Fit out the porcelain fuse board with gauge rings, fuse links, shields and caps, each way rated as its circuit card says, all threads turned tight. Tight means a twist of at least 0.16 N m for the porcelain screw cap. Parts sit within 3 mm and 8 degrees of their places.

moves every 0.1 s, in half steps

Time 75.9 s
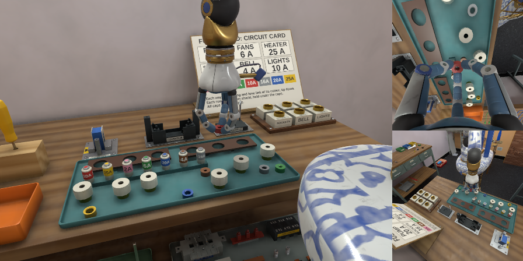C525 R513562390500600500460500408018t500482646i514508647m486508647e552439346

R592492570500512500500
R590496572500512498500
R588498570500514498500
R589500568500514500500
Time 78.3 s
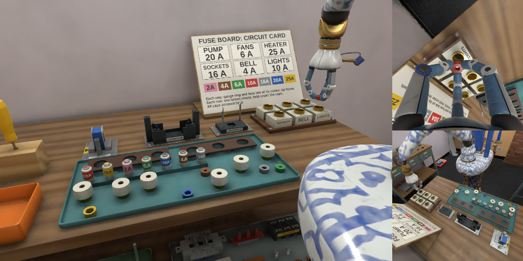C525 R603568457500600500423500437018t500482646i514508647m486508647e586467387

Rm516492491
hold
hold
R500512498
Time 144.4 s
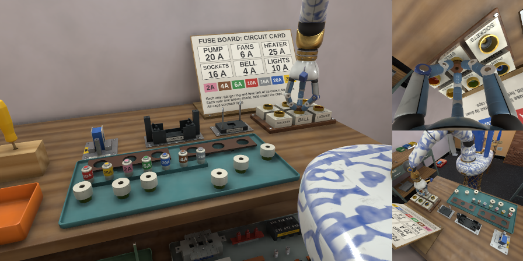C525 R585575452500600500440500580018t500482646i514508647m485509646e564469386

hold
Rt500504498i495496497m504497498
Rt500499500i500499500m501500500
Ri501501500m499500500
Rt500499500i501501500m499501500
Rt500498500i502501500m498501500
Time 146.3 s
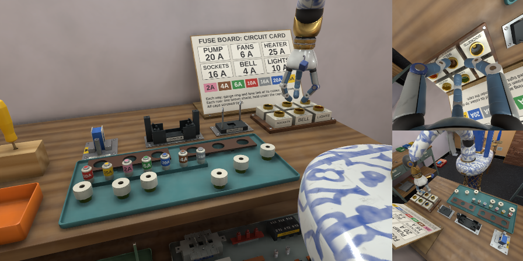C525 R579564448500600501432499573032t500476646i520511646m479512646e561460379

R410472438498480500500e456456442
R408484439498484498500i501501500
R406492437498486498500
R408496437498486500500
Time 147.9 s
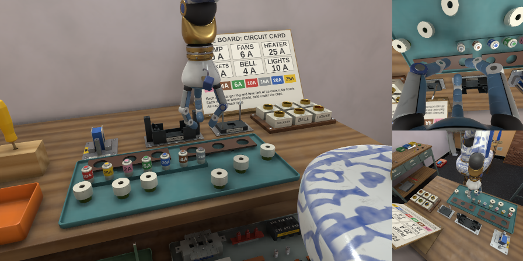C525 R501562397501600500406500535033t500476646i521512646m479512646e533448341

R432526454498480502500
R457528473498482502500
R483526487500488502500
R495518497
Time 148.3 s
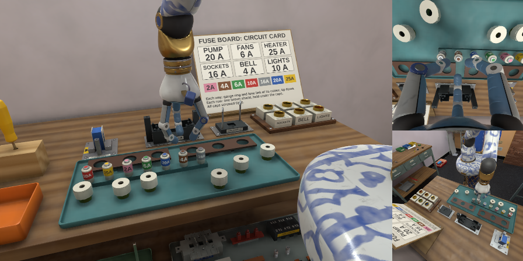C525 R491567391500600500403500524033t500476646i521512646m479512646e528452340

R500512498500498500500
hold
hold
hold
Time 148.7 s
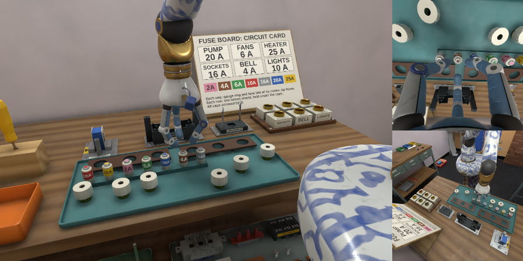C525 R491569391500600500403500523033t500476646i521512646m479512646e528453340

hold
hold
R498516500
R498532502
R498538502
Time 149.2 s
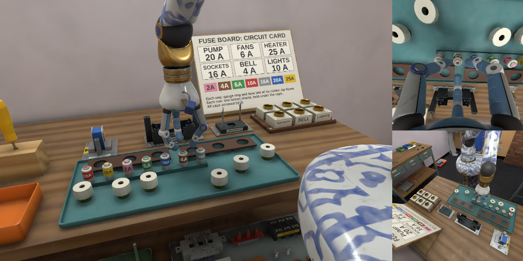C525 R491571390500600500403500523033t500476646i521512646m479512646e526454341

R500534500t500502500i498499500m501499500
R500526498t500504500i497498500m503498500
R500518500t500504500i497498500
R500510500t500504500i496498500m503498500
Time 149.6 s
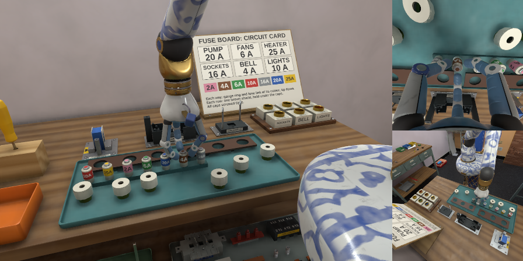C525 R491578391501600500403501523029t500478646i519511646m480512646e524458343

Rt500504500i496498500m504498500
Rt500504500m504498500
Rt500504500i496498500m504498500
Rt500504500i496498500m504498500
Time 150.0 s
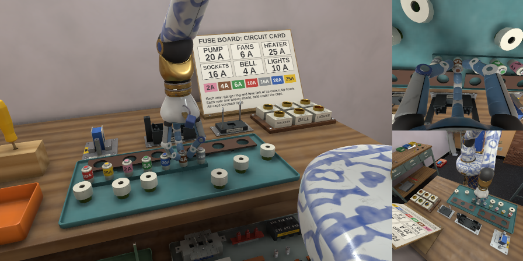C525 R491578391500600500403500523020t500483647i516509647m485509647e524458343

Rt500501499i499499499m501499499
Rt500504498i494496497m506496497
Rt500508496i490494494m511493494
Rt500510496i488493494m512493494
Ri489494494
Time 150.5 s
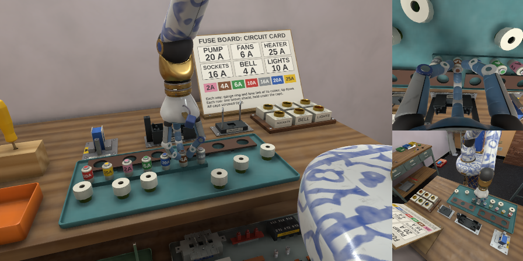C525 R491579391500600500403500523017t500484646i514508646m486509646e524458343

hold
R500498500
R500494500
R500486502
R502470502
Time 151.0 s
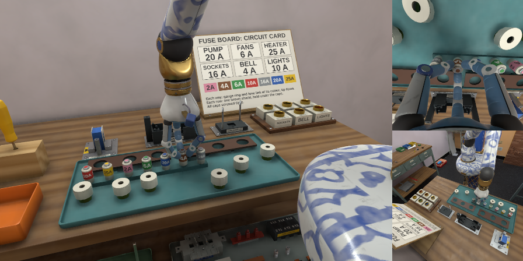C525 R491577391500600500403500523017t500484646i514508646m486509646e525457343

R505450503
R519428510
R533414521e540456485
R553422535e544460494
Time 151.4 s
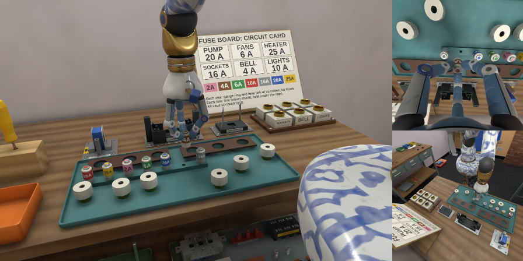C525 R494563393500600500403500523017t500484646i514508646m486509646e531450340

R570438546e546468506
R582456553e545476517
R587468558e540482522
R587480558500500500500e535488527
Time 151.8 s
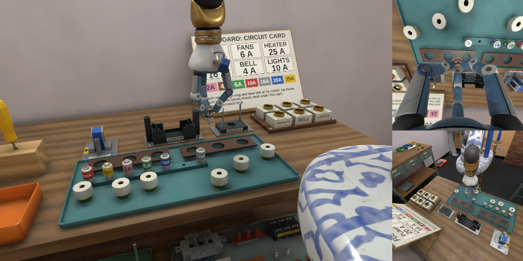C525 R510553403500600500403500523017t500484646i514508646m486509646e541444343

R589488560e531494530
R591494559
R589498560t500509495i491494495m510491494
R589500560
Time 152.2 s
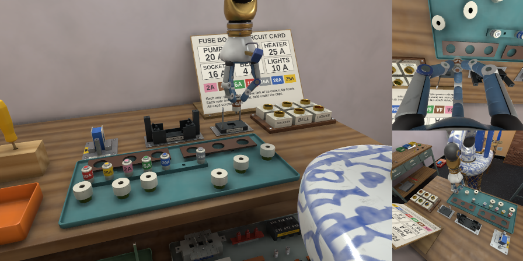C525 R527552414500600500403500523017t500484646i514508646m486509646e547443350

R589500560
R592500561
R590498562
R589500560
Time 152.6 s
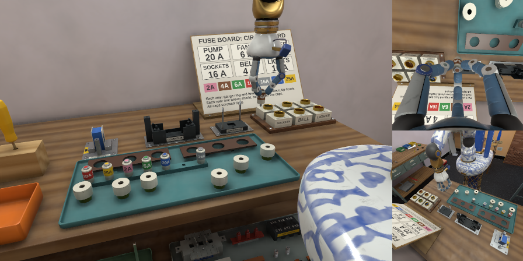C525 R548552428500600499403500523017t500483646i514508645m486509646e554445359

R589502558e526520543
R589504560e527524545
R589506560e531528548
R591512559e536532551
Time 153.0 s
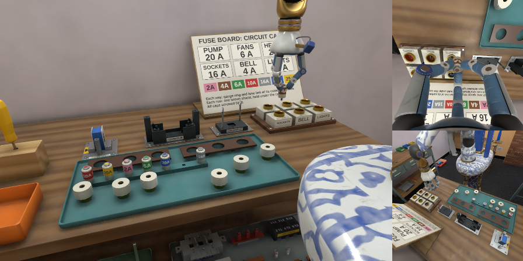C525 R565552439500600499403500522017t500483646i514508645m486509646e560451369

R589518558502500502500e538536551
R577528550i491495496m509490494
R560536540
R534536523
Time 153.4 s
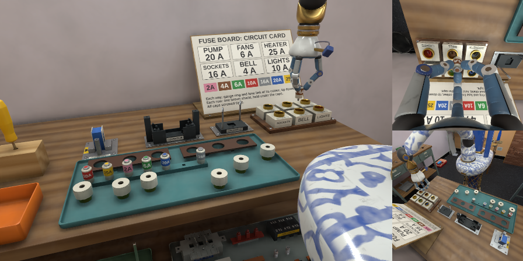C525 R584558451500600499403500522017t500483646i513508645m485508646e568459379

R514530509
R502518502
R500510500
hold
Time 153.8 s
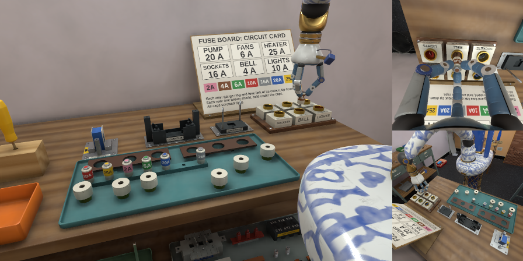C525 R586563452500600500402500522017t500483646i513508645m485508646e569462382

hold
R500498500
hold
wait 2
R500518500i493495496
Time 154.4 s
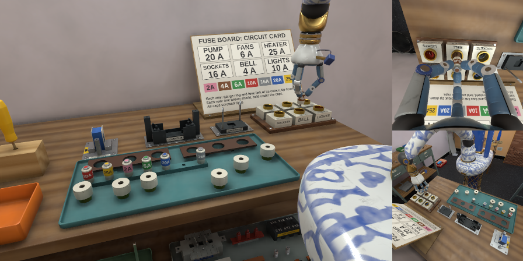C525 R586563452500600500403500522017t500483646i513508645m485508646e569461382

R498536502
R498542502
R498538500
R500532500
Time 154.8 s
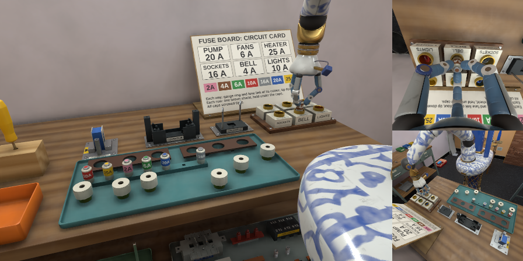C525 R585572452500600500403500522017t500483646i513508645m485508646e569465384

R500526500
R500512500
hold
hold
hold
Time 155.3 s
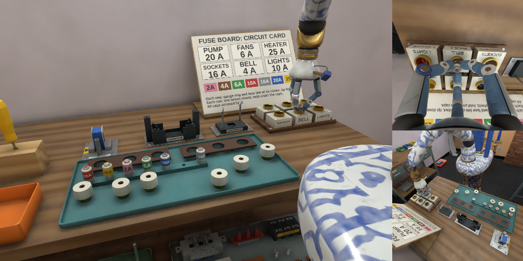C525 R585574452500600500403500522017t500483646i513508645m485508646e569467385

Rt500505498i497497498m505495497
Rt500500501i499500500m501500500
Rt500499500i501500500m499500500
Rt500499500i501501500m499501500
Rt500498499i502501500m498501500
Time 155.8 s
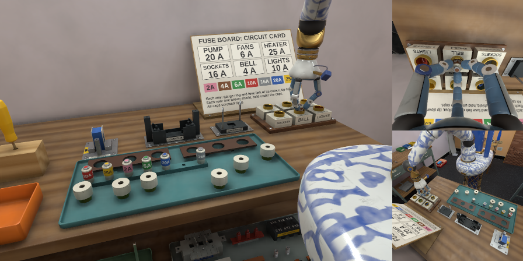C525 R585574452500600500403500522020t500481647i515508646m484509647e569467385

Rt500497500i502502500m498501500
Rt500497500i502501500m498501500
Rt500499500i502501500m498501500
Rt500499500i503501500
Rm499501500
Ri502501501m499501500
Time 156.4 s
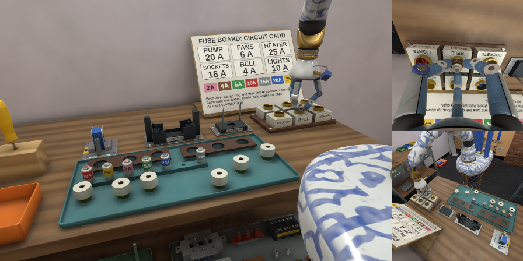C525 R585574452500600500402500522028t500478646i519510646m481511647e569467385

hold
hold
R500476498
R492454494t500498500i501501500m499501500
R466442475
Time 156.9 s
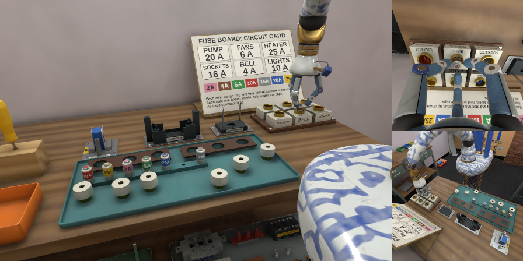C525 R585569452500600500402500522029t500478647i519511647m480511647e569464383

R438448454m499501500e460450452
R419460440
R412476436
R411486434
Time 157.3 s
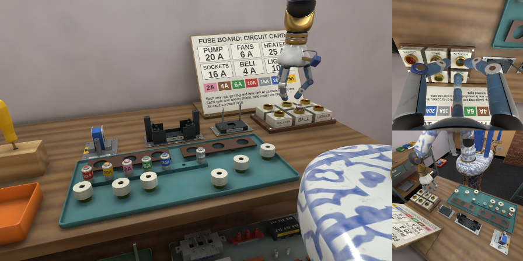C525 R570561441500600501403499522031t500476647i520512647m480512647e560454372

R409492434498500498500
R409496434
R409500434e460482452
R409500434e460484452
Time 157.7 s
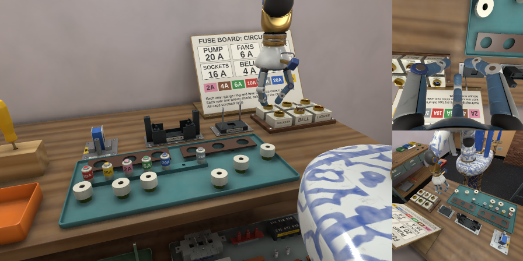C525 R550560428500600501403500523032t500476647i520512647m480512647e552448361

R409500434e465486453
R409500434e469488456
R411500434e469492456
R409500434
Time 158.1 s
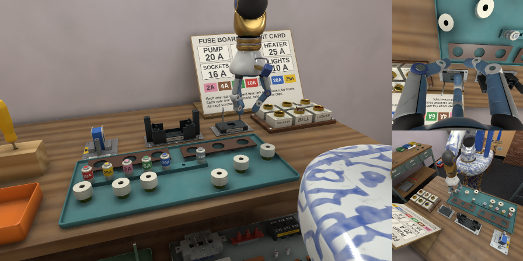C525 R531560414500600501403500523032t500476647i520512647m480512647e545445351

R411504434
R409508434
R412512436498500500500
R419518442
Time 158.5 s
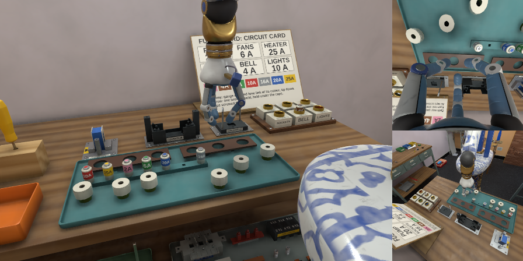C525 R512561401500600500403500523032t500476647i520512647m480512647e538446344

R434524451
R458528468e469518489
R480528484
R493520495
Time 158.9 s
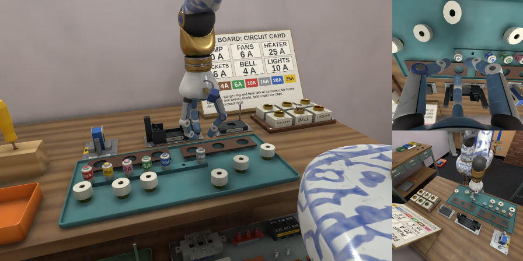C525 R502566394500600500403500523032t500476647i520512647m480512647e532449341

R500512500
hold
hold
hold
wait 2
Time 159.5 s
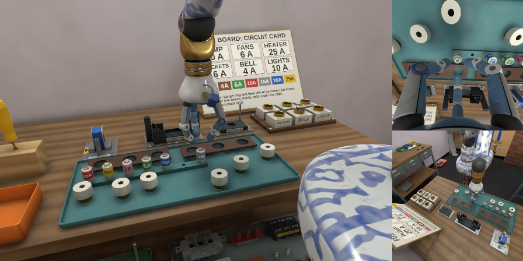C525 R502569393500600500403500523032t500476647i520512647m480512647e532450341

R500518500
R500534500
R500540500
R500534500t500503500i497498500m502498500
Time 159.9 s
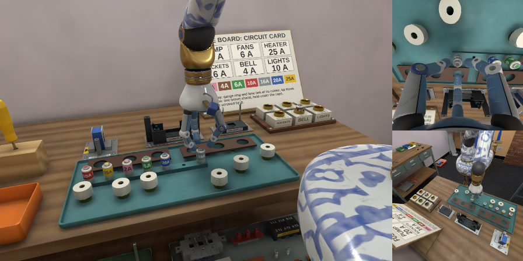C525 R502574394500600500403500523032t500476647i520512647m480512647e530452344

R502526500t500505500i495497500m504497500
R500518500
Rt500505500i495497500m504498500
R500502500t500505500i495497500m505498500
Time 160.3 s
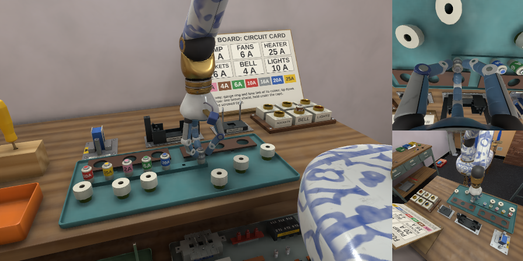C525 R502578393500600500403500523022t500481647i516509647m483509647e528454345

Rt500505500i495497500m505498500
Rt500501500i498499500m501499500
Rt500504498i494496496m505497497
R500496500t500508496i489494493m510494494
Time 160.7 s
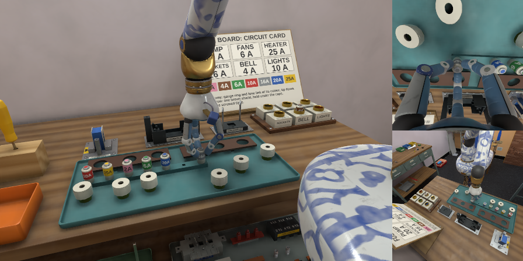C525 R502578394500600500403500523019t500482647i514508648m485509647e529454345

R500488500t500511495i486492492m513492493
R502466502t500510495i487493493m512493493
R507444505t500508496i490494495m510494495
R520422516t500506497i492495496m508495496
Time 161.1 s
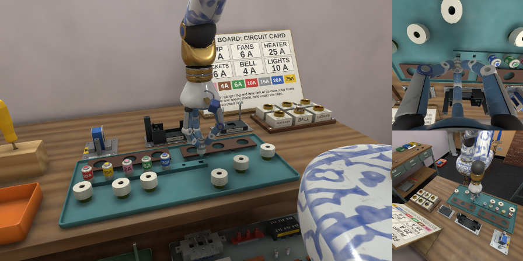C525 R503570394500600500403500523017t500483646i513508646m485508646e531451343

R538412530t500507497m509495496
R556422547t500508497i490494495m510494495e543468499
R571440560t500509496i489493494m511494494
R579458568t500510495i488493493m512493493
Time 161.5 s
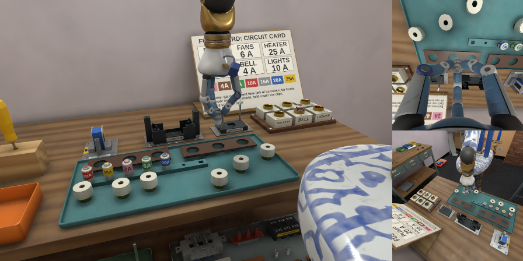C525 R515555404499600500403499523017t500483647i513508646m485508646e541444343

R584472571t500508496i490494495m510494495
R586484573t500507497i491495496m508495496
R586492573i492495496
R587496575
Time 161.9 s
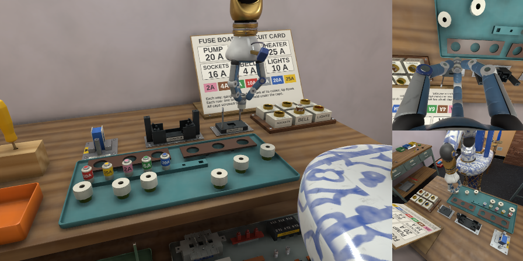C525 R533552419500600499403500523017t500483646i514508647m485508646e547444351

R587500575e519518547
R587502575e519522549
R584506573e524526552
R586510573e529530555
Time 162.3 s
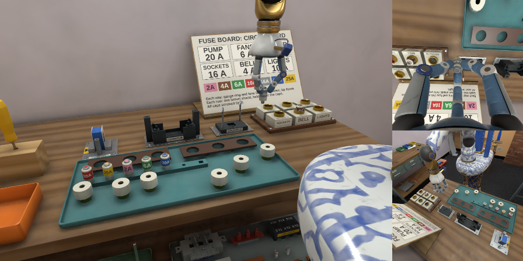C525 R552553435500600499403500523017t500483646i514508647m485508646e552448362

R584516571e529534557
R574528563t500509496i490494494m510494495e527536555
R563538551i489493494m511493494e524538550
R538538532t500510495i488493493
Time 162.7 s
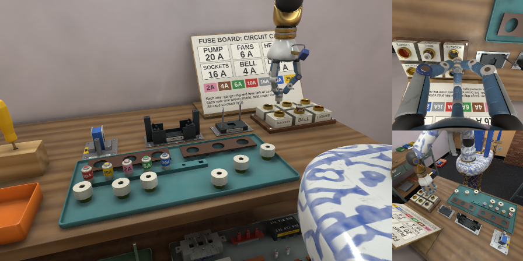C525 R566559447500600499403501522017t500483646i513507646m485508646e558456374

R518532514
R503522503
R500512500t500507497i493495496m508495496
R500504500502500502500
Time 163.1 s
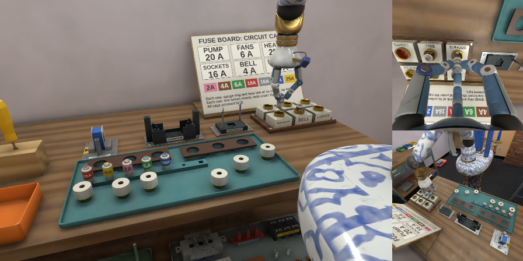C525 R567563448500600499403500522017t500483646i514508646m485508646e559460377

hold
Ri492495496
hold
hold
R500518498
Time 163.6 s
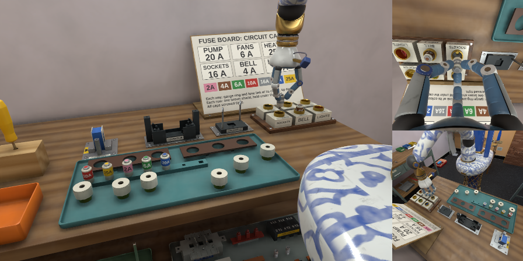C525 R567563448500600500403500522017t500483646i514508646m485508646e559459377

R500534498
R500542500
R500538500
R500530500
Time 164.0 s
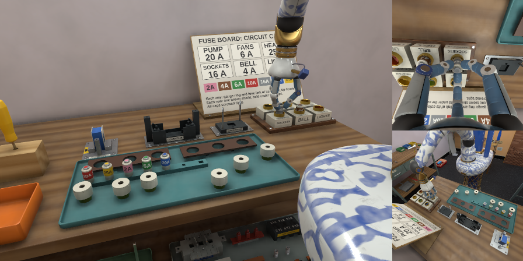C525 R567572448500600500403500522017t500483646i514508646m485508646e559463380

R500524500
R500512500
hold
hold
hold
